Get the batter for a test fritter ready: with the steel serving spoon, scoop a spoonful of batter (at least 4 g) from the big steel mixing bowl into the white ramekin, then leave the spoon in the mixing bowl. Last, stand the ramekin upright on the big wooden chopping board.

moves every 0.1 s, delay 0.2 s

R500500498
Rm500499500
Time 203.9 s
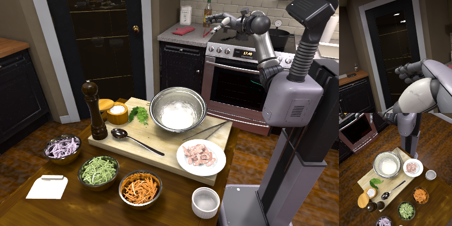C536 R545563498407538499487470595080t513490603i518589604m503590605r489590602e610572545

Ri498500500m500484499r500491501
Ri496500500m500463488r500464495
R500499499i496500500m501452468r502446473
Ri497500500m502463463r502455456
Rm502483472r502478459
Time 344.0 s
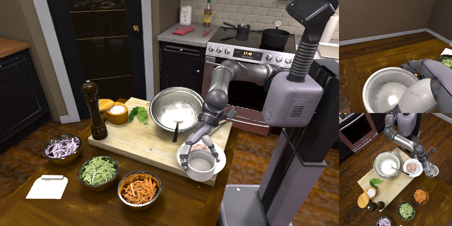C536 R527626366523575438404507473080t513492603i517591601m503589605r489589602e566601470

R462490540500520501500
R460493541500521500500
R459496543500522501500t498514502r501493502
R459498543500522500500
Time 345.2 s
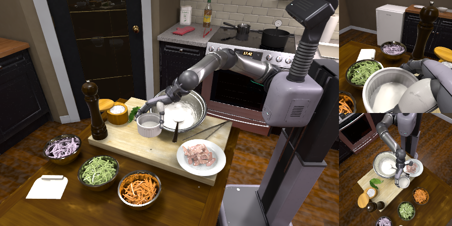C536 R484623407474574438411507545080t513492603i517591601m503589605r489589603e564594484

R471516533501518500500
R477522526501516501500
R483528518500513501500
R489534512500510501500
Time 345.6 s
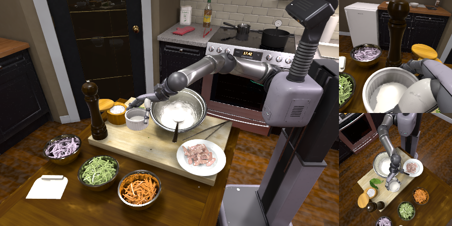C536 R472628421461574446425507565080t513492603i517591601m503589605r489589603e563598481

R493535508500507500500
R496533505500505500500
R498525503
R500517502500502500500
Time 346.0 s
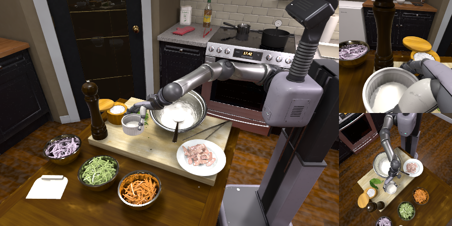C536 R467639425454574451433507574080t513492603i517591601m503589605r489589603e561605478

hold
R501502500500501500500
hold
hold
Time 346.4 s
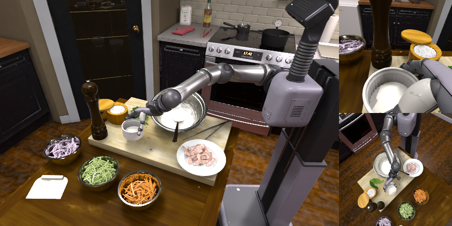C536 R466645426453574452434507575080t513492603i517591601m503589605r489589603e561608478

hold
hold
hold
hold
